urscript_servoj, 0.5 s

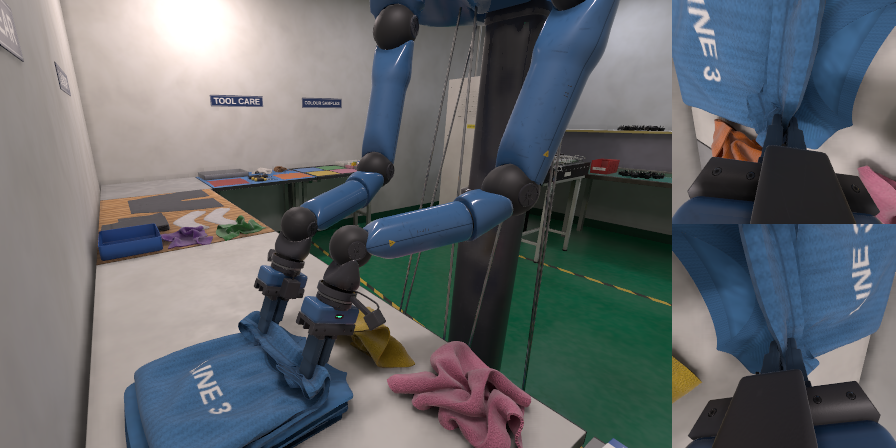R joints -16 8 75 -7 -61 -72, 546 -102 864, 39 1 -92, 92 1 39, 11. L joints -22 10 72 -10 -61 -64, 544 62 863, 39 0 -92, -92 0 -39, 9. Torso joints 837. Base. Camera 807 483 1278, -58 -76 -29, -80 60 -1
servoj([-0.2873, 0.1355, 1.3094, -0.1179, -1.0643, -1.2551]) # right
rq_move(225) # right
servoj([-0.3881, 0.1687, 1.2633, -0.1726, -1.0616, -1.1250]) # left
rq_move(230) # left
set_torso([0.837])
set_base([0.000, 0.000, 0.0000])

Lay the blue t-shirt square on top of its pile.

servoj([-0.2880, 0.1375, 1.3061, -0.1157, -1.0800, -1.2474]) # right
rq_move(231) # right
servoj([-0.3879, 0.1729, 1.2575, -0.1669, -1.0782, -1.1295]) # left
rq_move(235) # left
set_base([0.000, 0.000, 0.0003])
